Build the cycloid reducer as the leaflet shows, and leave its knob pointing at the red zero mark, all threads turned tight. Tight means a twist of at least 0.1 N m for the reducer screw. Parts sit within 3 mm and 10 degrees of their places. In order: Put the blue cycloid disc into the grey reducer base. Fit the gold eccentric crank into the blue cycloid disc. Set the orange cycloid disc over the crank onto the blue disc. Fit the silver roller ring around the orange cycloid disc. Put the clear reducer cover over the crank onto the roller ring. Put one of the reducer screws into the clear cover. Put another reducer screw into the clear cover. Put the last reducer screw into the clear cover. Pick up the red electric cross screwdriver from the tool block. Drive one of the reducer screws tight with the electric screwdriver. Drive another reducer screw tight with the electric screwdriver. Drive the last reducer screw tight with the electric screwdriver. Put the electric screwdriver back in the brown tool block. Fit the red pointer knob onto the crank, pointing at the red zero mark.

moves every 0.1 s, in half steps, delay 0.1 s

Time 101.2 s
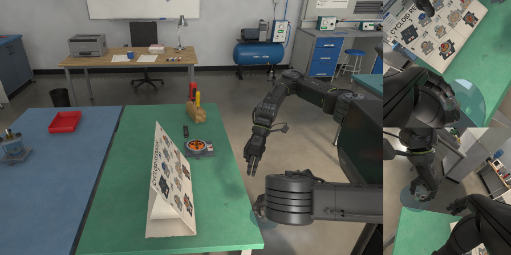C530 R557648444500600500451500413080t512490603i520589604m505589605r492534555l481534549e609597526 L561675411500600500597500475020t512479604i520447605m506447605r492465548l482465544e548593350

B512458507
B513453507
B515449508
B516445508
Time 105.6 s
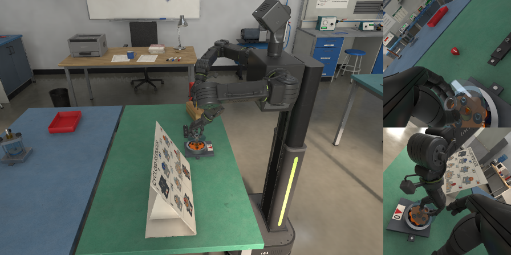C530 R509648577500600500466500406080t512490603i520589604m505589605r492534555l481534549e547597666 L505684548500600500599500489020t512479604i520447605m506447605r492465548l482465544e515597485

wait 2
L503502497
L505506496
L505510496
L505512496
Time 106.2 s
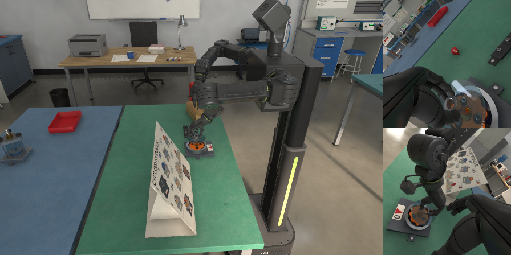C530 R509648577500600500466500406080t512490603i520589604m505589605r492534555l481534549e547597666 L505685548500600500599500489020t512479604i520447605m506447605r492465548l482465544e515598485

L503518497
L504522499e503530497
L503526500e505538496
L502528499e506544489
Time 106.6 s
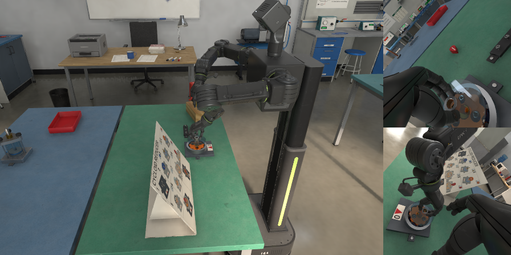C530 R509648577500600500466500406080t512490603i520589604m505589605r492534555l481534549e547597666 L505688548500600500599500489020t512479604i520447605m506447605r492465548l482465544e516602484

L502526499e506538495
L503524497
L503518497
L503516497e505522493
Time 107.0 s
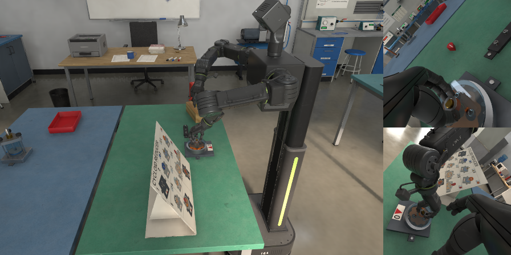C530 R509648577500600500466500406080t512490603i520589604m505589605r492534555l481534549e547597666 L505692548500600500599500489020t512479604i520447605m506447605r492465548l482465544e516606483

Le505520493
hold
hold
hold
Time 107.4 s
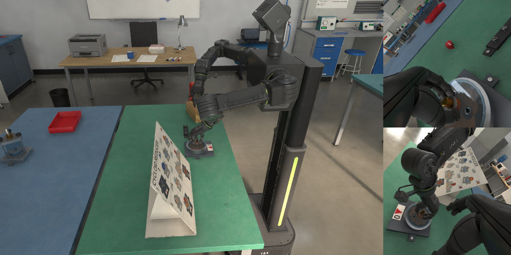C530 R509648577500600500466500406080t512490603i520589604m505589605r492534555l481534549e547597666 L505694548500600500599500489020t512479604i520447605m506447605r492465548l482465544e517610483

Lt501494499i500503499m499503499
Lt500498500i500501500m500501500
Lt500501500i500499500m500499500
Lt500501500i500498500
Lt500502500i500498500m500498500
Lt500502500i500497500m500497500
Lt500505500i500493500m500493500r500500501l500500501
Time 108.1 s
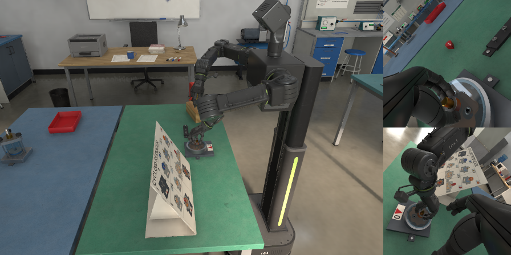C530 R509648577500600500466500406080t512490603i520589604m505589605r492534555l481534549e547597666 L505694548500600500599500489024t512481604i521445605m505445605r492465548l482465544e517610482

L502500499t500508500i500489500m500489500l500500502
Lt500505500r500501505l500502504
Li499495500
Ll500501502
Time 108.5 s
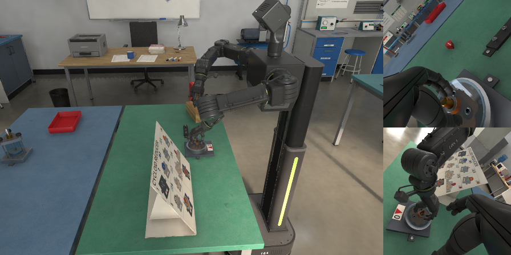C530 R509648577500600500466500406080t512490603i520589604m505589605r492534555l481534549e547597666 L505694548500600500599500489041t512488604i521434605m505435605r492465551l482466547e517610482

Lr500500502l500500501
R502502499t500502501i500494501m500497500l501499501 L502496499r500500502l500500501
R493520504500508500500t500508501i500488501m500491500 L502476499i500499500m500499500
R482542513500516500500t500511501i500485501m500488500 L503454495
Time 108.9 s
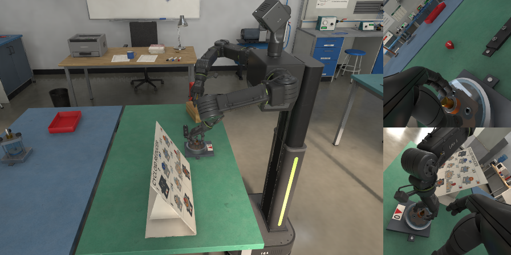C530 R509648577500600500466500406080t513491604i520585605m505588605r492534555l482533549e547597666 L505694548500600500599500489041t512488604i520434605m505434605r492466554l482467549e517610482

R467570523500528500500t500512500i500487500m500488500 L504440478r500500501l501500501e498454473
R454590532500536500500t500512500i500488500m500488500 L506442455e502450451
R445606537501542502500t500512500i500488500m500488500 L507456420e513454423
R440614541501546502500t500514500i500488500m500488500 L510474389e525458397
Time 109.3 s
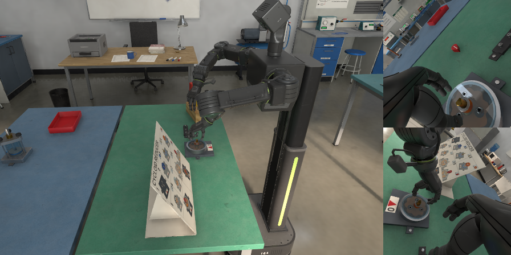C530 R503659581501600500452500412052t513506604i520568605m505572605r492534555l482533550e547600666 L506686544500600500599500489042t512488604i520433605m505433605r492466555l482467550e517604479

R440620541501546502500t500512500i500489500m500488500 L513490365e540468381
R445622540501548502500t500511500i500495500m500489500 L515502358
R452620536501546502500t500505500i500496500m500495500 L515506355e576498358
R460616530500542503500t500503500m500496500 L516510357e602522349
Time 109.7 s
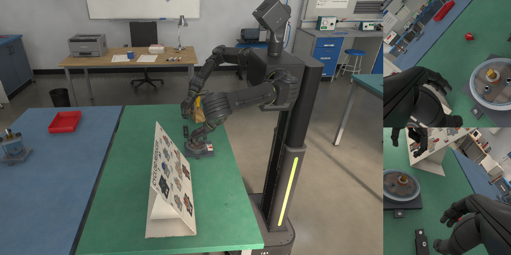C530 R492681588501600500429501429024t513520605i520557605m505557605r492534555l482533550e545608664 L507684521500600500599500489042t512488604i520433605m505433605r492466555l482467550e525598455

R470598523500534503500i499498500 L514510361e625534347
R481576514500528503500t501509498i499495499m500494499r500500499l500500499 L515508368e638536363
R491546508t500502500i500499500m500499500r500499500l500500501 L512506389500498500500e622528397
Ri500501500r500500501 L509504413e600518427
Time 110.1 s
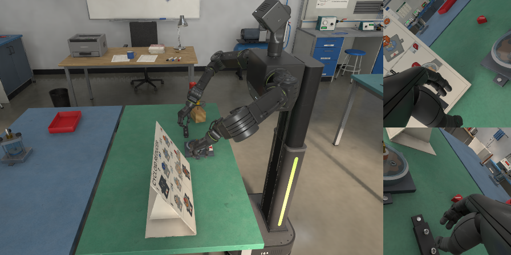C530 R488695591501600499418500442015t513526604i520553605m505553605r492534555l482533549e544616661 L509685500500600500599500489042t512488604i520433605m505433605r492466555l482467550e545603433

Rr500500501l500500501 L507502447e563510459
L503500473
hold
hold
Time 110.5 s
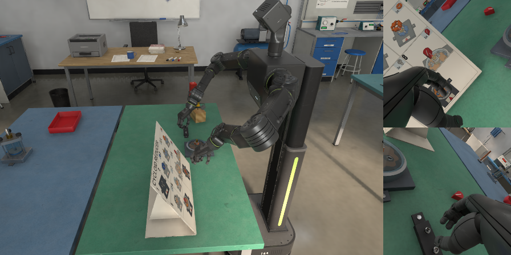C530 R488696591500600500418500443019t513523605i520555605m505555605r492534556l482533550e544617660 L510686493500600500599500490042t512488604i520433605m505433605r492466555l482467550e553604427

hold
hold
R509510492
R515520484
R517526483
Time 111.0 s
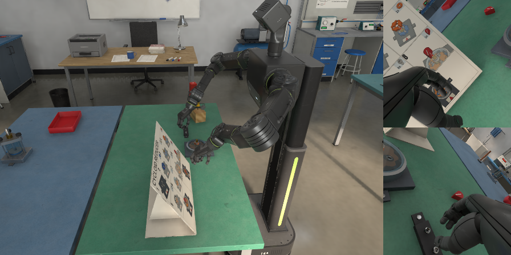C530 R488696591500600500418500443019t513523605i520555605m505555605r492534556l482533550e544618660 L510686493500600500599500490042t512488604i520433605m505433605r492466555l482467550e553604427

R515526484
R511526491
R506524495
hold
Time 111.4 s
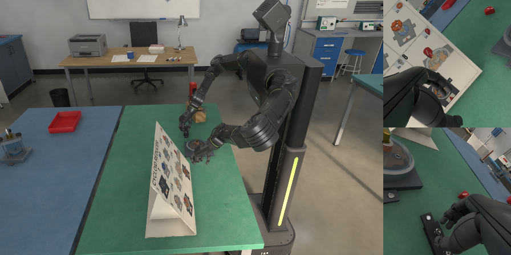C530 R490701588500600500418500443019t513523605i520555605m505555605r492534556l482533550e543621659 L510686493500600500599500490042t512488604i520433605m505433605r492466555l482467550e553604427

R502508499
hold
Rt500504500i500497500m500497500
Rt500506500i500495500m500495500
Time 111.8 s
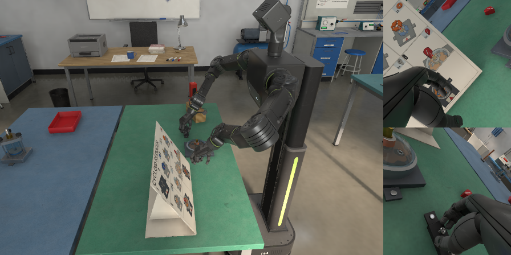C530 R490703588500600500418500443019t513523605i520555605m505555605r492534556l482533550e543622658 L510686493500600500599500490042t512488604i520433605m505433605r492466555l482467550e553604427

hold
Rt500505500i500495500m500495500
Rt500502499i500499499m500499499
Rt500506498i500497499m500497499r500500498l501500498
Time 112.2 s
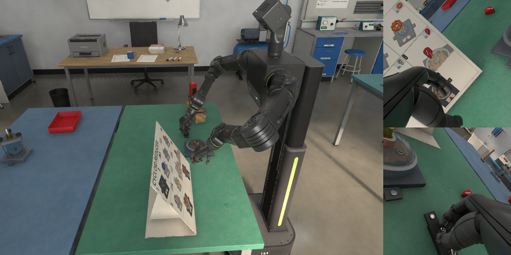C530 R490703588500600500418500443007t513529605i520550605m505549605r492534556l482533550e543622658 L510686493500600500599500490042t512488604i520433605m505433605r492466555l482467550e553604427

Rt500501500i500499500m500499500r500500499l501500500
Rt500505499i500497500m500497500r500500499l500500499
Rm500497499r500500498l500500498
Rt501506498i499497499
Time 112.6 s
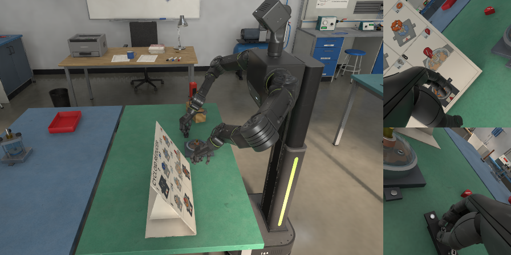C530 R490703588500600500418500443005t513531604i520548605m505548605r492534555l482533550e543622658 L510686493500600500599500490042t512488604i520433605m505433605r492466555l482467550e553604427

Rr500500498
Ri499497499r500500498l500500498
Rr500500498
hold
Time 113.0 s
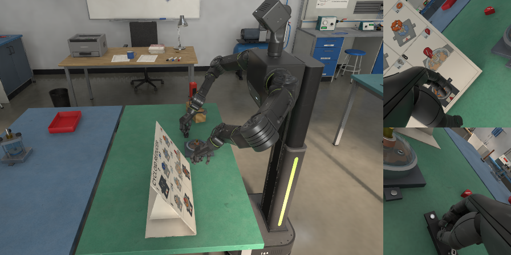C530 R490703588500600500418500443003t513532604i520548605m505548605r492534552l482533547e543622658 L510686493500600500599500490042t512488604i520433605m505433605r492466555l482467550e553604427

Rt500504499r500501498l500501499
R503492500
R503480500
R503466495
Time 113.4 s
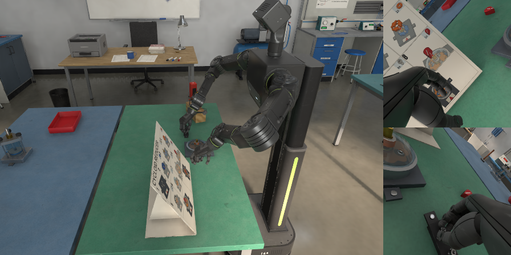C530 R491702588500600500418500443004t513531604i520548605m505548605r492534550l482534546e543621658 L510686493500600500599500490042t512488604i520433605m505433605r492466555l482467550e553604427

R506454482
R512444458500496500500
R519438431500494500500
R527438406500492500500e457502468
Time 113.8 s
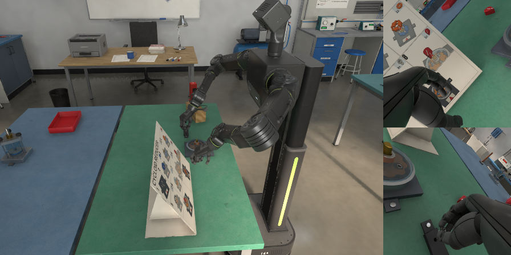C530 R491695585500600500418500443004t513531604i520548605m505548605r492534550l482534545e543620659 L510686493500600500599500490042t512488604i520433605m505433605r492466555l482467550e553604427

R531442386500492500500
R533452376500492500500
R535464372500490500500
R533482382500492500500
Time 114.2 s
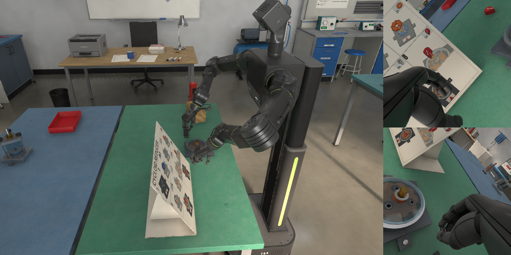C530 R496686567500600500421500439004t513531604i520548605m505548605r492534550l482534545e536621653 L510686493500600500599500490042t512488604i520433605m505433605r492466555l482467550e553604427

R527502403500492500500
R521522432
R513538463e487526464
R507538483
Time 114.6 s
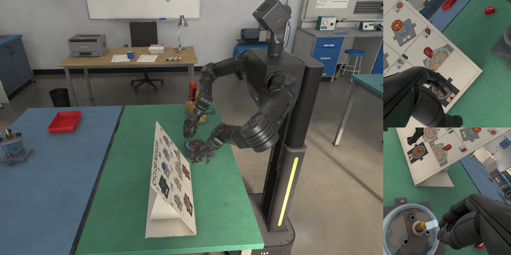C530 R500688551500600500423500436004t513531604i520548605m505548605r492534550l482534545e528629640 L510686493500600500599500490042t512488604i520433605m505433605r492466555l482467550e553604427

R503526497
hold
hold
R503500500
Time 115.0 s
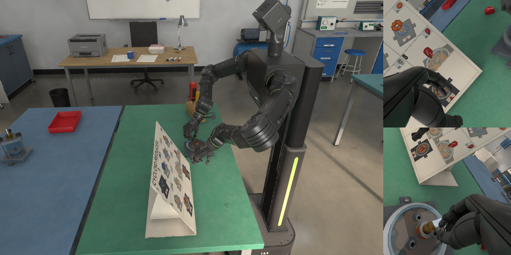C530 R500691551500600500423500436004t513531604i520548605m505548605r492534550l482534545e528630639 L510686493500600500599500490042t512488604i520433605m505433605r492466555l482467550e553604427

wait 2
R503502500
R503508500
R503510500
R503510500
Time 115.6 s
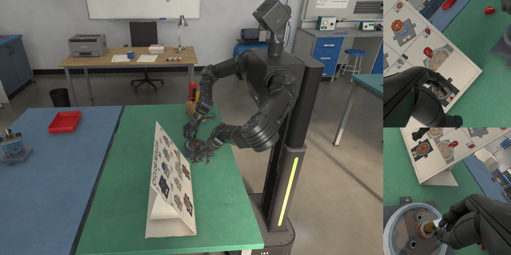C530 R500692551500600500423500436004t513531604i519548605m505548605r492534550l482534545e528630639 L510686493500600500599500490042t512488604i520433605m505433605r492466555l482467550e553604427

R501508502
R501508502
R501508502
R503508500
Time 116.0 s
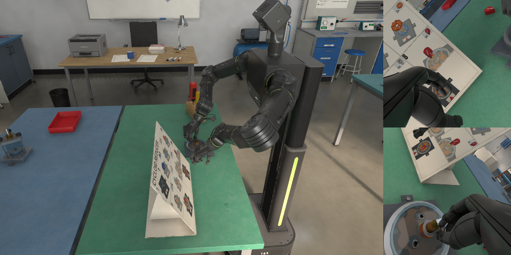C530 R500694551500600500423500436004t513531604i520548605m505548605r492534550l482534545e529631639 L510686493500600500599500490042t512488604i520433605m505433605r492466555l482467550e553604427

hold
hold
hold
Rt500503499i500498499
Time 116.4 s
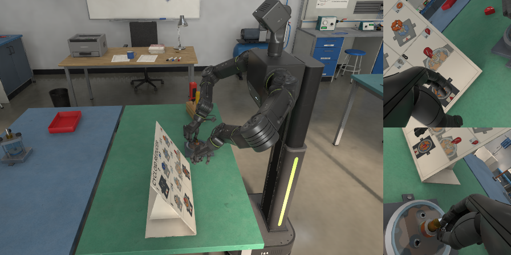C530 R501694551500600500423500436005t513530604i520548605m505548605r492534550l482534545e529632639 L510686493500600500599500490042t512488604i520433605m505433605r492466555l482467550e553604427

Rt500501500i500499500m500499500
Rt500499500i500501500m500501500
Rt500498500i500502500m500502500
Rt500498500i500502500m500502500
Rt500497500i500503500m500503500
Rt500497500m500503500
Rt500497500
R501496502t500497500
R501478502i500501500
R501456504t500496500i500503500m500502500r500500501
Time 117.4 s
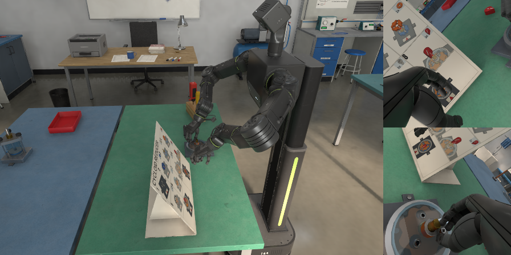C530 R501694551500600500423500436013t513526604i520551605m505552605r492534550l482534545e529631639 L510686493500600500599500490042t512488604i520433605m505433605r492466555l482467550e553604427

R497444521500504500500i500503500m500503500r500500502l500500501
R493446543500510500500i500503500r500500503
R486464578500520500500m500502500r500500503l500500501
R478482606500526500500l500500501e542460570
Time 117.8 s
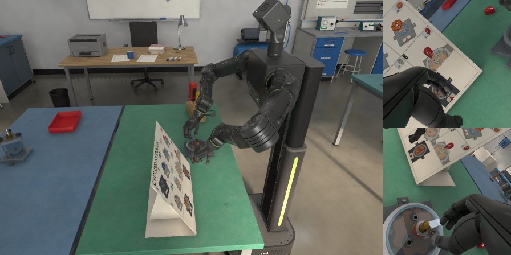C530 R500686554500600500421500438019t512523604i520555605m505555605r492534552l482534546e530627644 L510686493500600500599500490042t512488604i520433605m505433605r492466555l482467550e553604427

R474500626500532500500r500500502l500500501
R472510633500534500500l500500501
R472520635500534500500l500500501
R472526633500534500500r500500501l501499503
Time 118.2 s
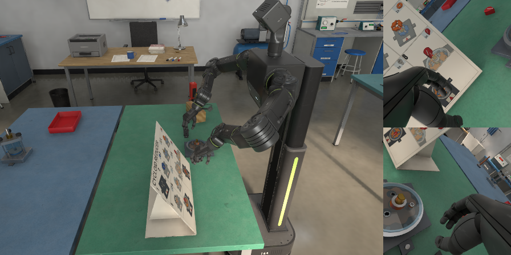C530 R496686571500600500413500451019t512523604i520555605m505555605r492534554l481534547e537622653 L510686493500600500599500490042t512488604i520433605m505433605r492466555l482467550e553604427

R474534626500532500500
R477538615501530502500l500500501
R482538592501524502500l500500501
R486534570501520502500
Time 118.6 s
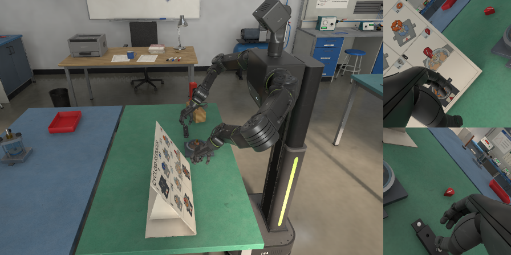C530 R491692593500600499405500469020t512523604i520555605m505555605r492534555l482533550e548618662 L510686493500600500599500490042t512488604i520433605m505433605r492466555l482467550e553604427

R494524542
hold
hold
hold
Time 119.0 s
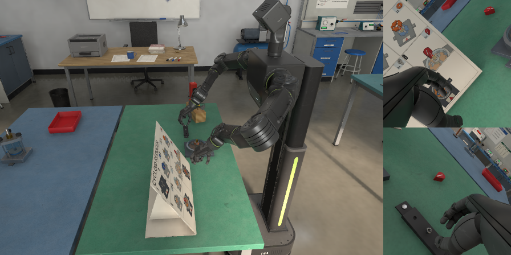C530 R489696600500600500403500475020t512523604i520555605m505555605r492534555l482533551e550618663 L510686493500600500599500490042t512488604i520433605m505433605r492466555l482467550e553604427

hold
R504508489
R507518481e484512487
R507526478
R506528482
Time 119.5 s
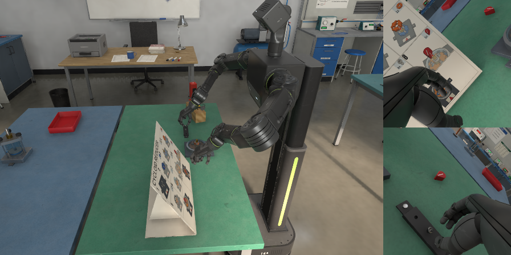C530 R489697599500600500403500475020t512523604i520555605m505555605r492534555l482533551e549619663 L510686493500600500599500490042t512488604i520433605m505433605r492466555l482467550e553604427

R504526489
R503524495
R503516497
hold
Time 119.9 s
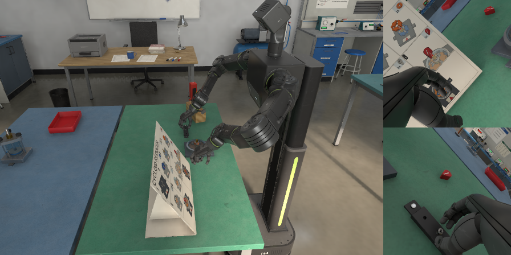C530 R490702597500600500403500475020t512523604i520555605m505555605r492534555l482533551e547622660 L510686493500600500599500490042t512488604i520433605m505433605r492466555l482467550e553605427

R502502499
Rt500502500i500498500m500498500
Rt500504500i500496500m500496500
hold
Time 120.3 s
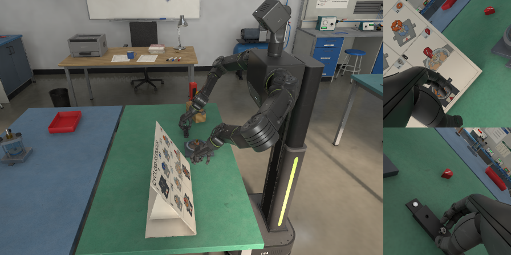C530 R490703597500600500403500475016t513525604i520554605m505554605r492534555l482533551e547623660 L510686493500600500599500490042t512488604i520433605m505433605r492466555l482467550e553605427

Rt500503500i500496500m500496500
Rt500503500i500496500m500496500
Ri500496500m500496500
Rt500503500i500497500
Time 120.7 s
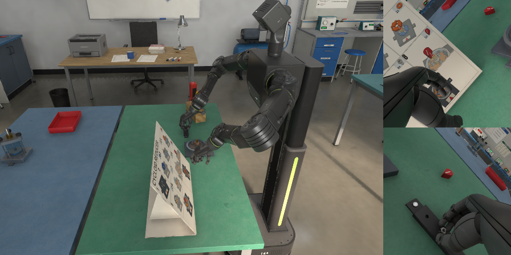C530 R490703597500600500403500475009t513528604i520549605m505549605r492534555l482533551e547623660 L510686493500600500599500490042t512488604i520433605m505433605r492466555l482467550e553605427

Rt500503500
Rt500501500l500500499
Rt500504499i500498499m500498499r500500499l500500498
Rr500500497
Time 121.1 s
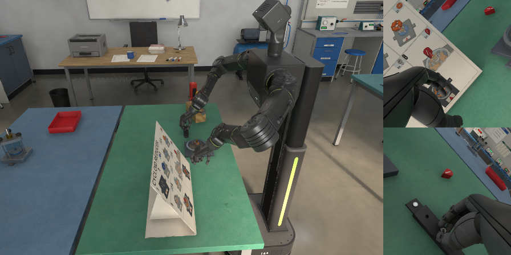C530 R490702597500600500403500475005t513529604i520548605m505548605r492534555l482533550e547623660 L510686493500600500599500490042t512488604i520433605m505433605r492466555l482467550e553605427

Rt500505499i499497499m500497499l501500498
Rl501500498
Rr500500498
Rr500500498l500500498
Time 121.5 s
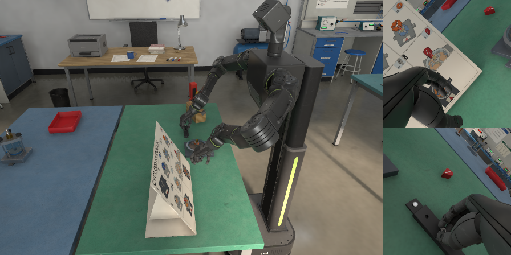C530 R490702597500600500403500475004t513530604i519547605m505547605r492534552l482533547e547623660 L510686493500600500599500490042t512488604i520433605m505433605r492466555l482467550e553605427

Rr500500498
Rr500501498
R503492500
R503480500
R505468493l500501499
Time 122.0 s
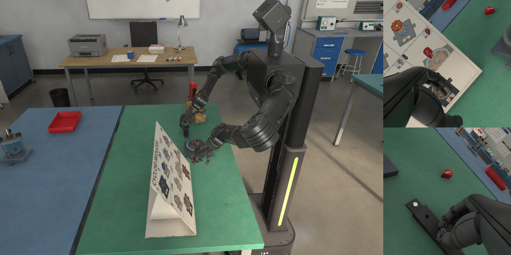C530 R490702597500600500403500475004t513530604i519547605m505547605r492535550l482533546e547622661 L510686493500600500599500490042t512488604i520433605m505433605r492466555l482467550e553605427

R507458481
R513452463
R520446438
R526444414500498500500
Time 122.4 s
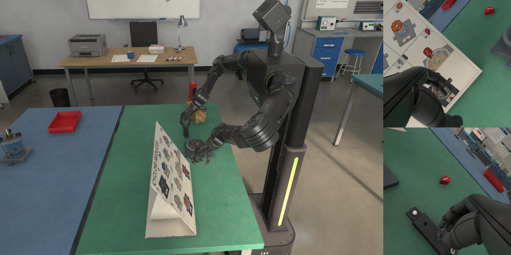C530 R492695592500600500403500475004t513530604i519547605m505547605r492535549l482534545e546621660 L510686493500600500599500490042t512488604i520433605m505433605r492466555l482467550e553605427

R532446393
R536452382e442530442
R537460375502498499500
R539468374
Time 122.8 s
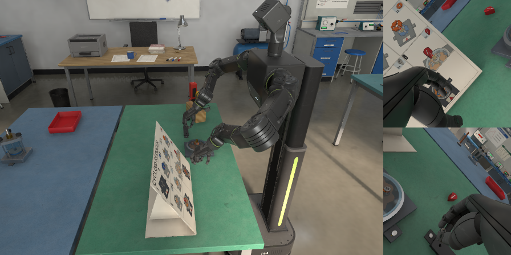C530 R496687574500600500403500475004t513530604i519547605m505547605r492535549l482534545e538626652 L510686493500600500599500490042t512488604i520433605m505433605r492466555l482467550e553604427

R539474371500496500500
R541482370e427528394
R541490373e397474378
R535504391500498500500e394444377
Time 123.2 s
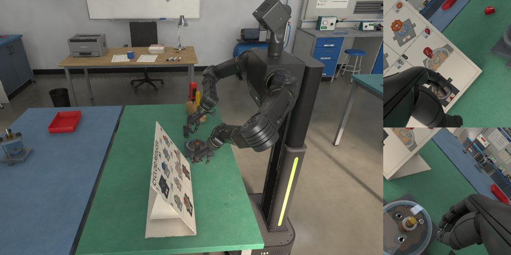C530 R502684556500600500404500473004t513530604i519547605m505547605r492535549l482534545e531631641 L510686493500600500599500490042t512488604i520433605m505433605r492466555l482467550e553604427

R526518417e421452396
R517532446e454476426
R511540472e477490451
R506538489e486494472
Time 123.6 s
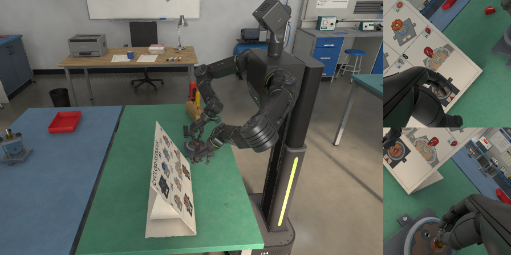C530 R506688542500600500404500473004t513530604i519547605m505547605r492535549l482534545e516625621 L510686493500600500599500490042t512488604i520433605m505433605r492466555l482467550e553604427

Re494496487
hold
hold
R501500502
